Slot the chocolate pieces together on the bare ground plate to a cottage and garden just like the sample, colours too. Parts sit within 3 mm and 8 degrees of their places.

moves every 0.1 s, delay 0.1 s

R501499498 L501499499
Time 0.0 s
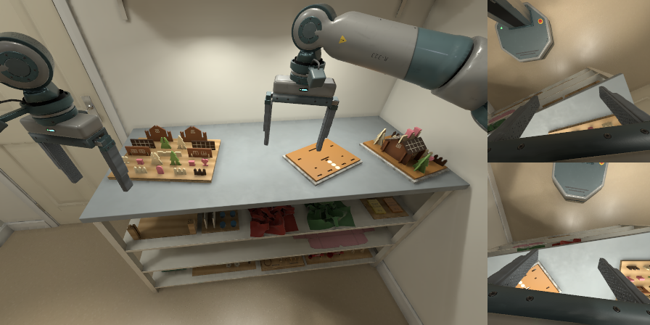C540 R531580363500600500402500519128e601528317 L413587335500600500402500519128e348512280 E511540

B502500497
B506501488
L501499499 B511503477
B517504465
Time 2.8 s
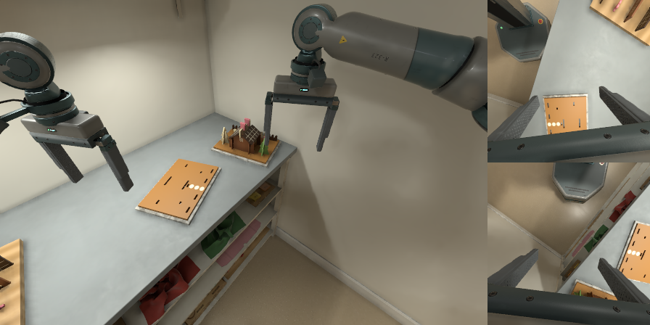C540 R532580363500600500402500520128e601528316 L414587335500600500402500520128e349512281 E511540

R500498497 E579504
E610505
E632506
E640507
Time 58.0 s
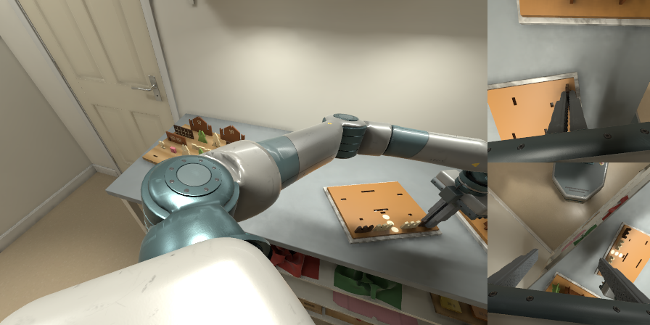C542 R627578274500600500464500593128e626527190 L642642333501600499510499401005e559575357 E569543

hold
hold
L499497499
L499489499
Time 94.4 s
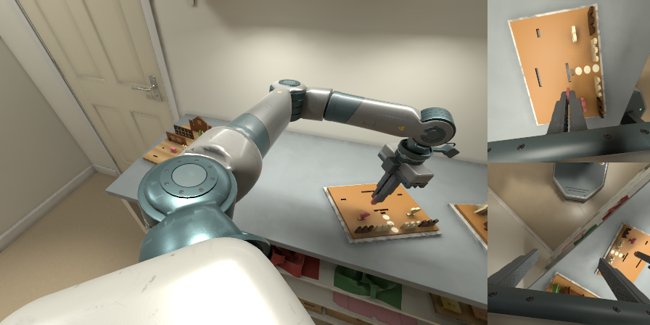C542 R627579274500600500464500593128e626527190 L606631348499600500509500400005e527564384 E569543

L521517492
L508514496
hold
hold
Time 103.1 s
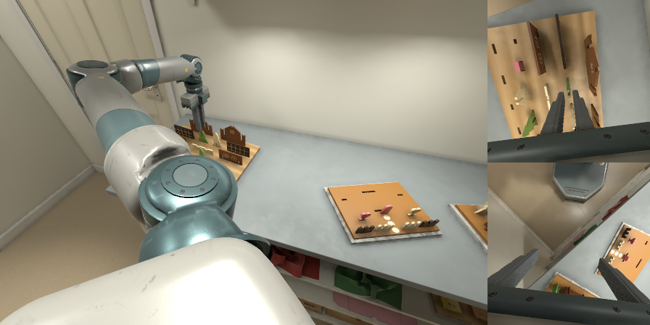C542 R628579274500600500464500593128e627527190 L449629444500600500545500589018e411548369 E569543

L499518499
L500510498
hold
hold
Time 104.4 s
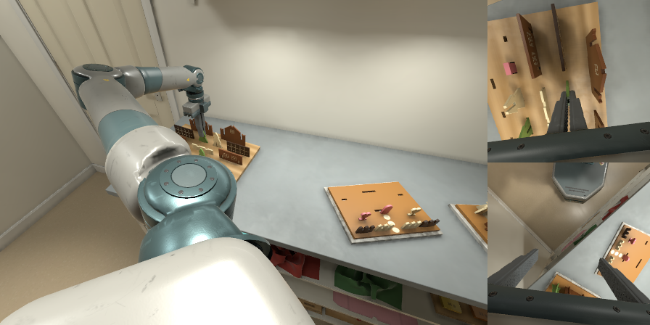C542 R628578274500600500464500593128e627527190 L449636444500600501545500589005e412550370 E569543

L499477499
L499465499
L501452497e498494498
L504442495500501500500e498494498
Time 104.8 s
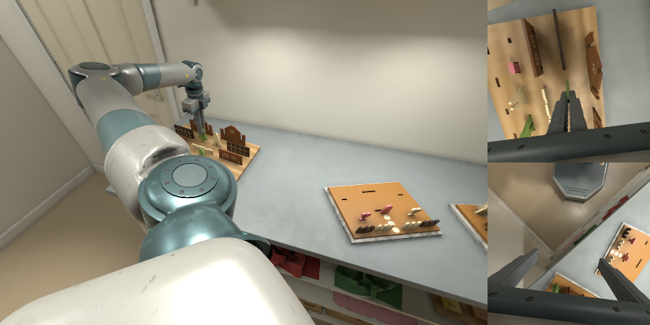C542 R628578273500600500464500593128e627527189 L449631444500600501545499589005e411548369 E569543

L516442488500505500500
L531452479499510500500
L545468470499516500500
L553483465499520500500
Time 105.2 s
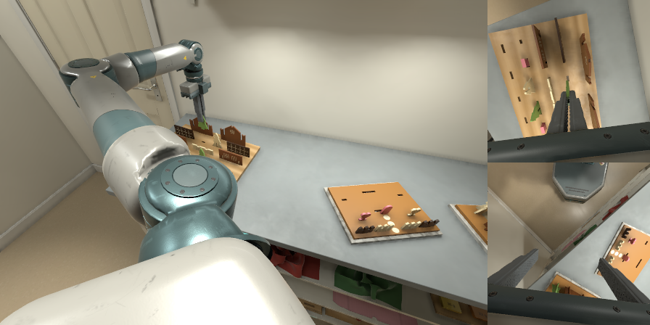C542 R628579273500600500464500593128e627527190 L454614442500600501549499587005e410546368 E569543

L555494464500523500500e508502507
L552500465499524499500
L549503467499525499500
L546504469499525499500
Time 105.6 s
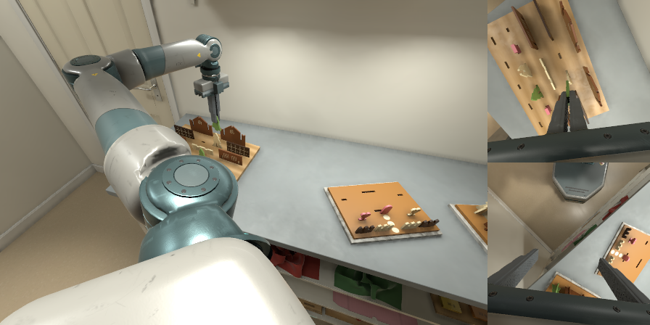C542 R628579274500600500464500593128e627527190 L471610431500600501569500573005e411545369 E569543

L545505470500525499500
L543504471500525500500
L542504472500525500500e518506514
L541504473500525500500e520507515
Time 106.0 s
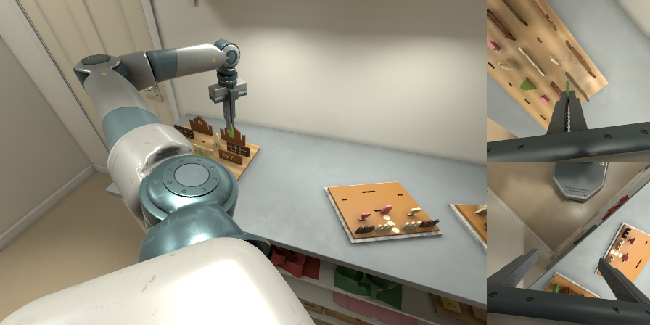C542 R628579274500600500464500593128e627527190 L486612421500600500586500550005e416546373 E569543

L539504474499524499500e521507515
L538504474499524499500e522506515
L537504474499524499500
L537503474500525500500
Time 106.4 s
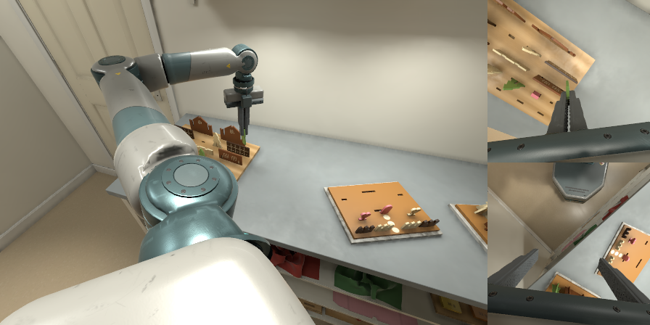C542 R628578274500600500464500593128e627527190 L499613413500600500597500524005e422548377 E569543

L537503475500525500500
L537503475500525500500
L536504476500525500500
L536504476500525499500
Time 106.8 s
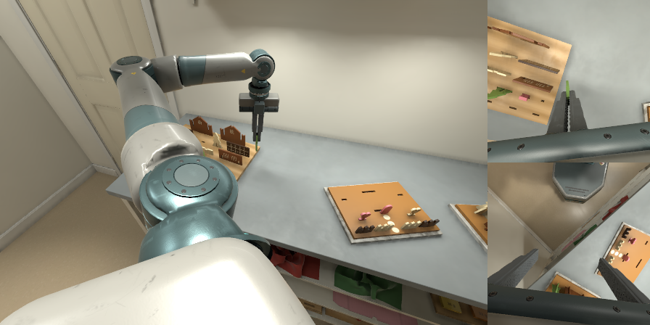C542 R628578274500600500464500593128e627527190 L512615405500600500600500496005e430549382 E569543

L536503476500524499500
L537503475500524499500
L537503475500524499500
L537503475500525500500
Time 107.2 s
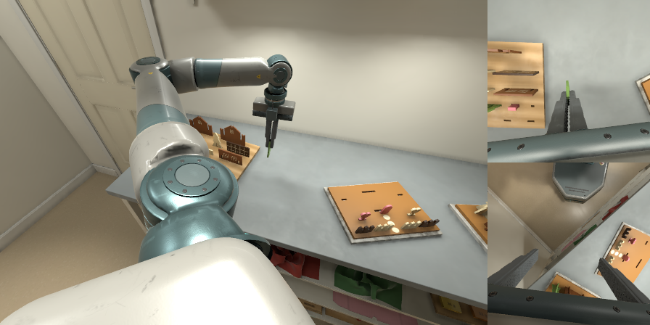C542 R628578274500600500464500593128e627527190 L524616398500600500595500469005e439551387 E569543

L537504475500525500500
L537504475500525500500
L538504474500525500500
L539503474500525499500
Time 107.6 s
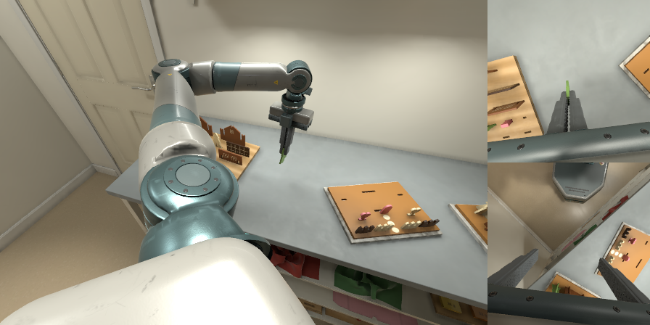C542 R628578274500600500464500593128e627527190 L536618390500600500582500443005e451553391 E569543

L540503473500524499500
L541504472500524499500e548505508
L542504471500524500500e550505506
L544504471500525500500e554507504
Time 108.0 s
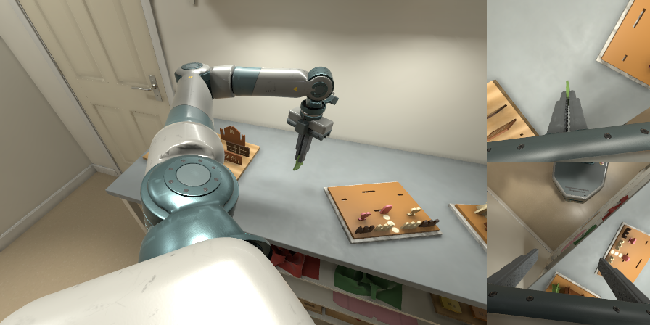C542 R628578274500600500464500593128e626527190 L549620382500600500563500423005e465556394 E569543

L546504470500525500500e556510502
L549505468500525499500e560510499
L552506466500524499500e563511496
L555508464500523499500e566509493
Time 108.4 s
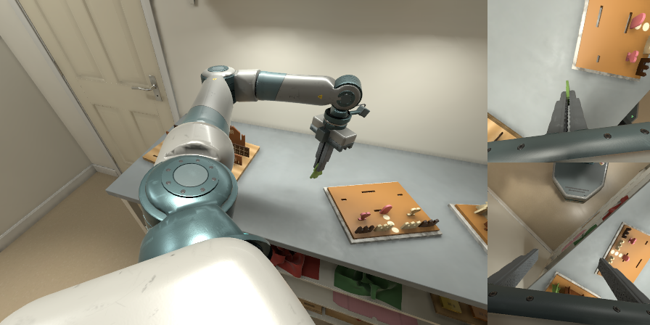C542 R628579274500600500464500593128e626527190 L564622373500600499539500408005e482559395 E569543

L553512465500521499500
L546517469501517499500
L533519477501511499500
L518519486500506500500
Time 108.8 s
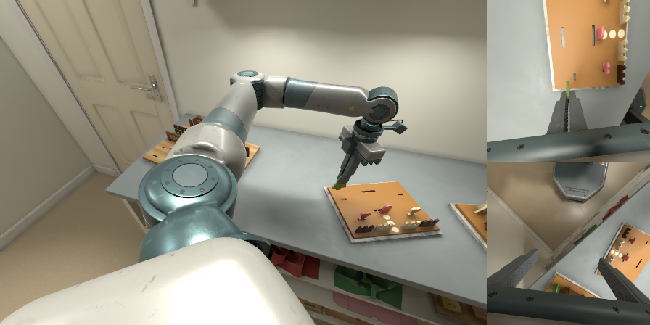C542 R628578274500600500464500593128e626527190 L581625362500600500516500401005e502561393 E569543

L507514494
L501508497
hold
hold
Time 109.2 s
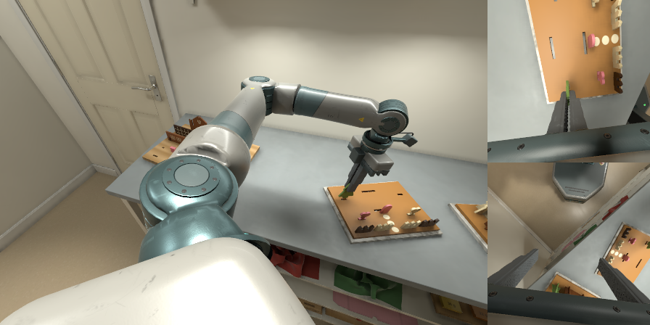C542 R627578274500600500464500593128e626527190 L586631359500600500510500401005e507564391 E569543

hold
hold
L500500499
L500502499
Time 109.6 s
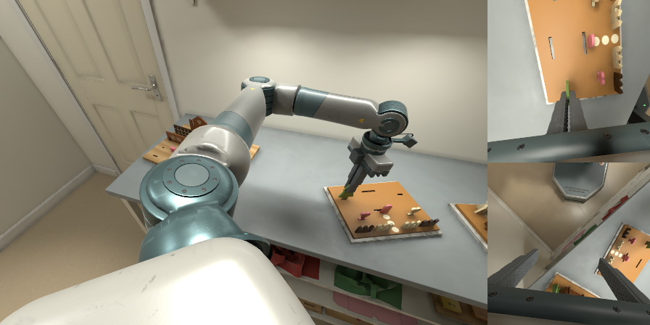C542 R628578274500600500464500593128e626527190 L586631359500600499510500401005e508564391 E569543

L500504499
L500505499
L500506499
L499506499
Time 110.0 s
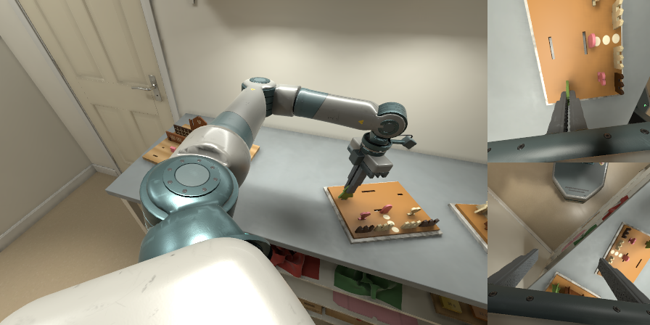C542 R628578274500600500464500593128e626527190 L586633359500600499510499401005e508565391 E569543

L499506499
L499506499
hold
hold
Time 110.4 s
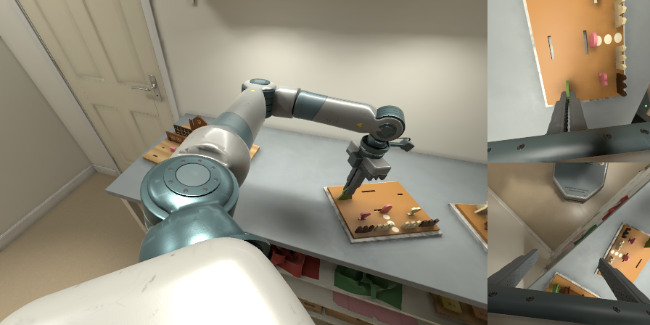C542 R628578274500600500464500593128e626527190 L586635359500600499510500401005e508566391 E569543

hold
L499500498500500500513
hold
hold
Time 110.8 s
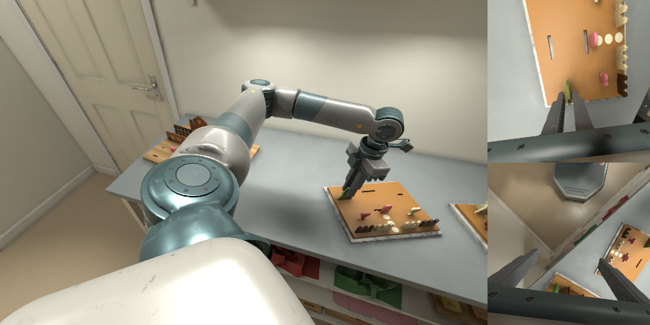C542 R628578274500600500464500593128e626527190 L586636359500600499511500401018e508566391 E569543

hold
L500497499
L500488499
L498478500
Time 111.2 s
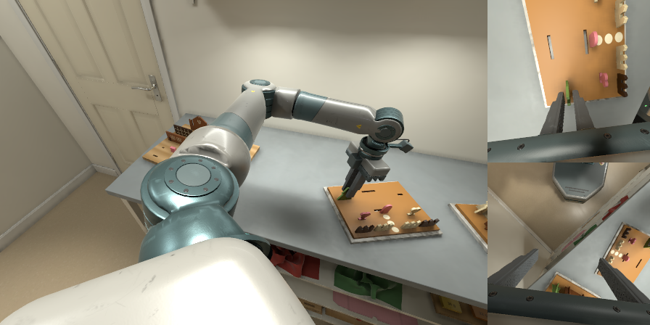C542 R628578274500600500464500593128e626527190 L586636359500600499510499401018e508566391 E569543

L491467502
L481462505500501500500
L465466511500503500500
L450476517500504500500
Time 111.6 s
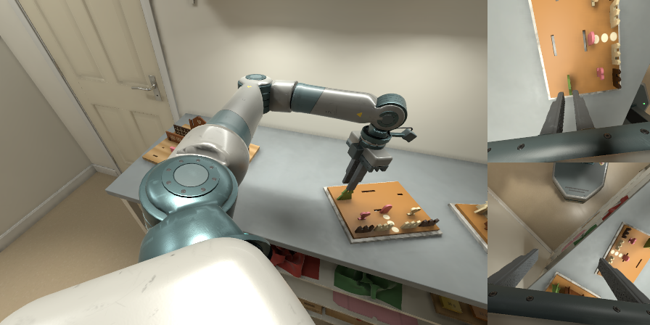C542 R628578274500600500464500593128e626527190 L583626360500600499510499400018e505563392 E569543

L439486521500506500500
L435491523500506500500
L434494523500507501500
L434496522500508501500
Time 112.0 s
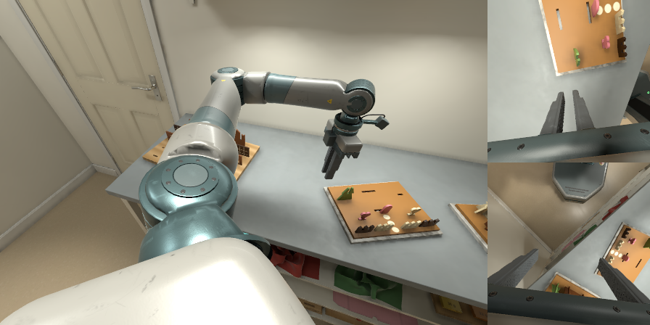C542 R628578274500600500464500593128e626527190 L564621367501600500504500400018e487559395 E569543

L434496522500509501500
L434496522500509501500
L434496523500509500500
L433496522500509500500
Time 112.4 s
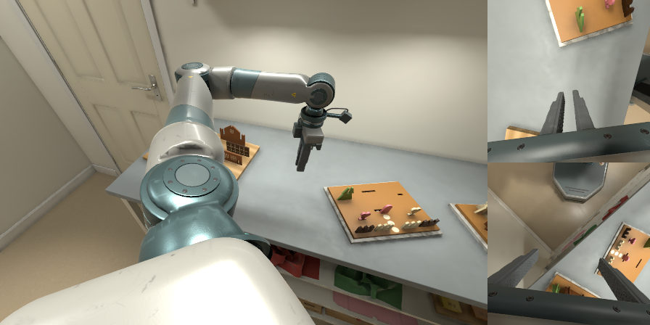C542 R628578274500600500464500593128e626527190 L543620375500600500494500400018e463556394 E569543

L433496523500510501500
L434496523500510501500
L434496523500510501500e437486472
L434496522500510500500e439488468
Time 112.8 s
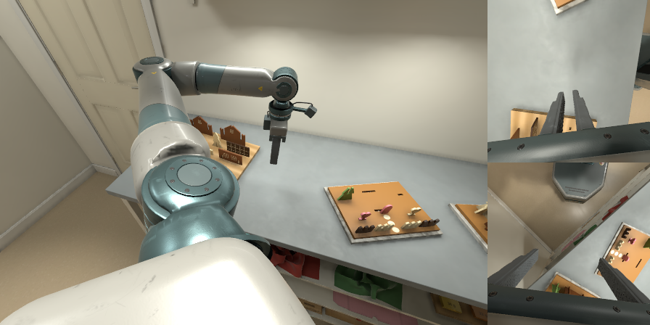C542 R628578274500600500464500593128e627527190 L522619383500600500483500402018e439551387 E569543

L434496522500510500500e440489465
L433496522501509500500e445490463
L433496523501509500500
L434496523501509500500
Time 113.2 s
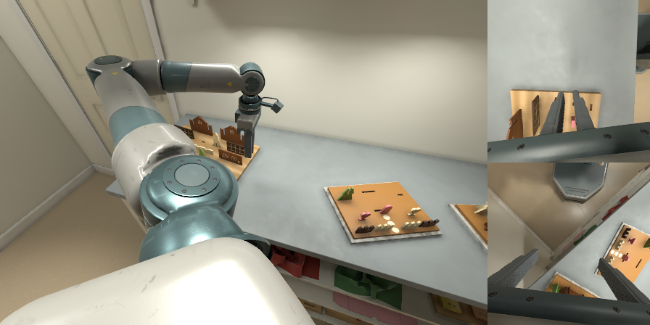C542 R628579274500600500464500593128e627527190 L500619391500600500472500404018e419547375 E569543

L434496523500509501500
L434496523500508501500e465494465
L434496523500507501500e467497465
L435498522501507500500
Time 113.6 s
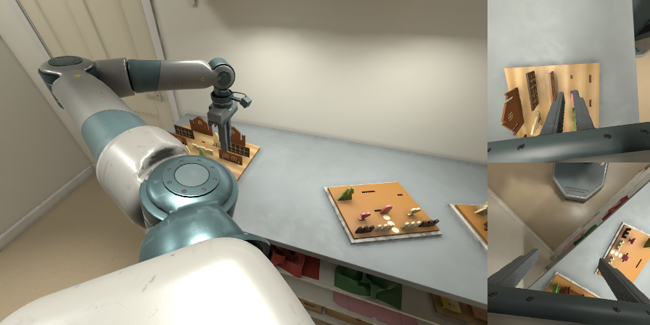C542 R628579274500600500464500593128e627527190 L479618399500600500463500407018e404544362 E569543

L439501520501506500500
L446504518501505500500
L459509513
L472512509500502501500
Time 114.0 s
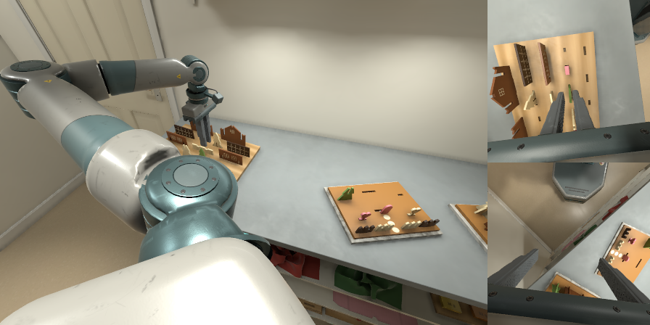C542 R628578274500600500464500593128e627527190 L460618406500600500457500410018e395543352 E569543

L485509505
L493505502
Le500504501
hold
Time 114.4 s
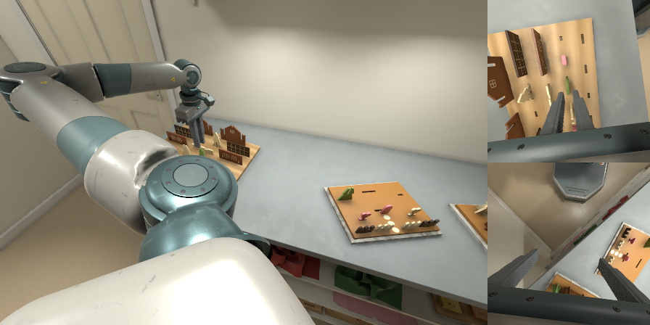C542 R628578274500600500464500593128e627527190 L454622408500600500456500410018e394543349 E569543

hold
hold
hold
L500505499
L501512500
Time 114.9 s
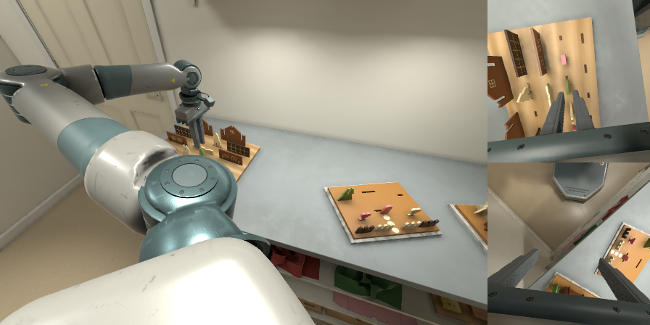C542 R628579274500600500464500593128e627527190 L454622408500600500456500410018e393544349 E569543

L500519500
L500523500
L500521499
L500516499
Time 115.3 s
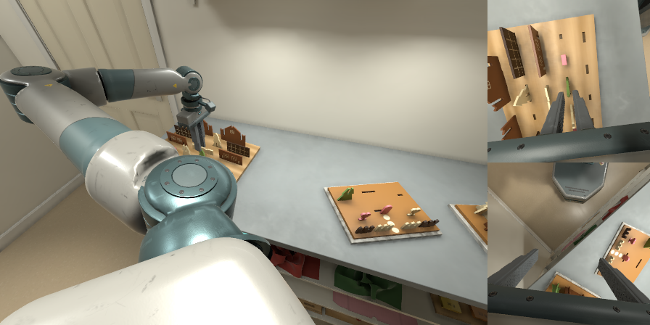C542 R628579274500600500464500593128e627527190 L454627408499600500456500410018e394545350 E569543

hold
hold
hold
hold
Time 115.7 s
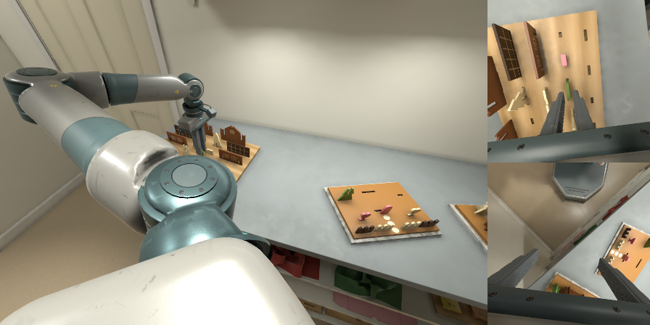C542 R628579274500600500464500593128e627527190 L455632408499600500456500410018e394546351 E569543

L499499499501500500482
hold
hold
hold
L500495499e500505501
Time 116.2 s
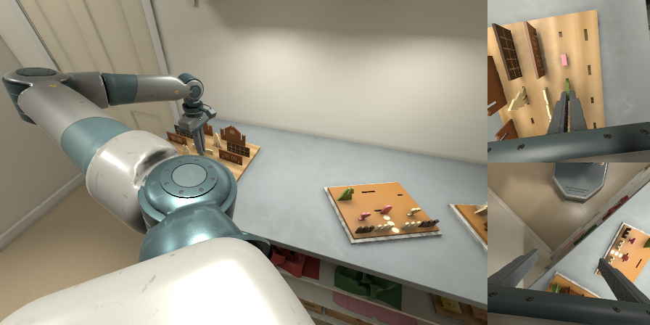C542 R628579274500600500464500593128e627527190 L455632408500600501456500410005e394546351 E569543

L500489499e500501500
L502478498e500499500
L507467495
L520461490500502500500
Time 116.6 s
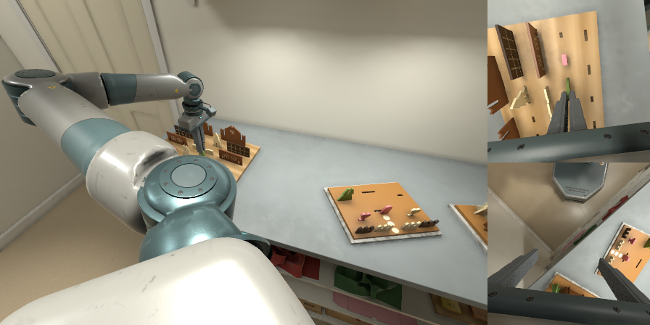C542 R628579274500600500464500593128e627527190 L455629408499600501456500410005e394546350 E569543

L537463484500505500500
L552471479499509500500
L562479476499511500500e525499531
L566485474499512500500e531504536
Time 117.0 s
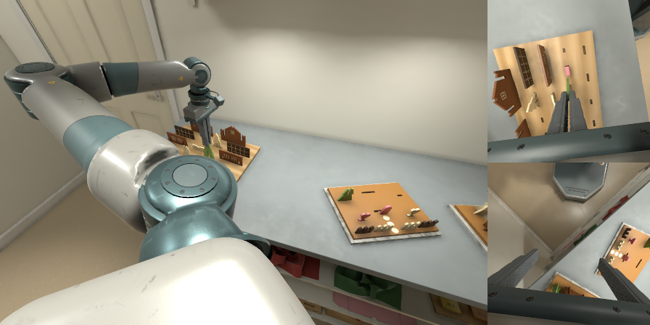C542 R629579274500600500464500593128e627528190 L465618405499600501452500412005e397544354 E569543

L567489473500514499500e536507538
L568490472500515499500e540508540
L568491472500516499500e547508542
L568491472500517499500e551510542
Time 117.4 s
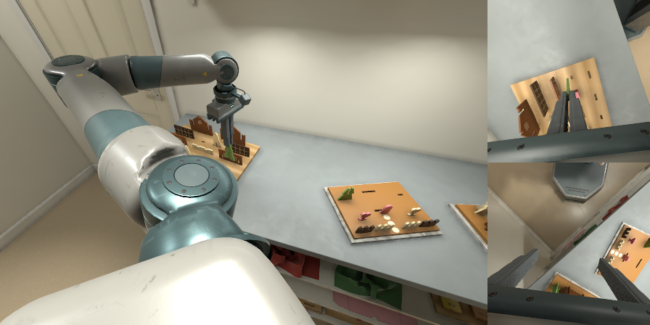C542 R628578274500600500464500593128e627527190 L486613396499600501439500421005e407544365 E569543

L568492473500517500500
L568491473500518500500
L568491473500518500500
L568491472499519499500
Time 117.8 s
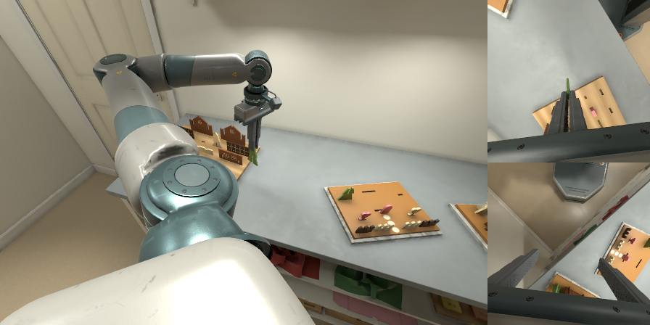C542 R628578274500600500464500593128e627527190 L509611388499600501425500434005e425547379 E569543

L568491472500519499500
L568491472500518499500
L568492473500518500500
L568492473500517500500e582510518
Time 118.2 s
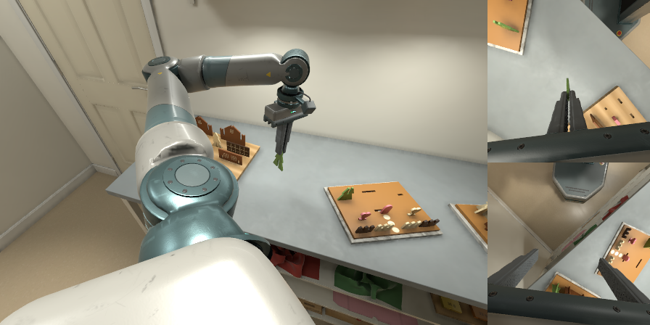C542 R628578274500600500464500593128e627527190 L531608379500600501413500451005e448552390 E569543

L568492473500517500500e583508512
L568491472500516499500e580504507
L568491472500516499500e582505501
L568491472500514499500e579505497
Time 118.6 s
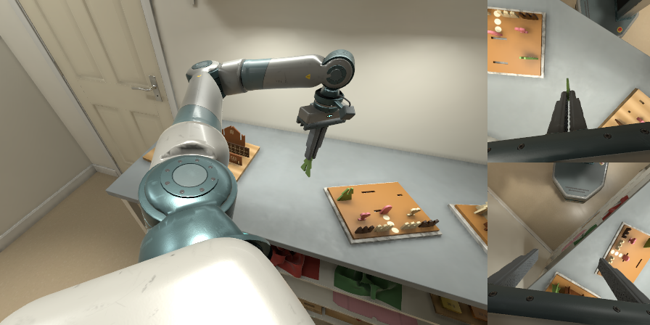C542 R628579274500600500464500593128e626527190 L554606371499600500405499469005e474555395 E569543

L568493472500513499500e579503492
L563498474501511499500
L555504478501509499500
L540509483501506499500
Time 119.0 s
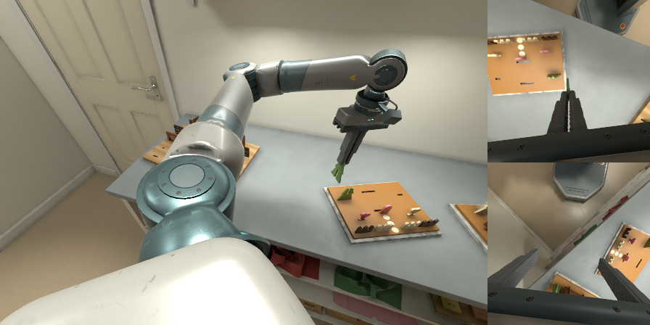C542 R628579274500600500464500593128e626527190 L576604363499600500401499484005e500556393 E569543

L523514489
L509513495
L502508498
hold
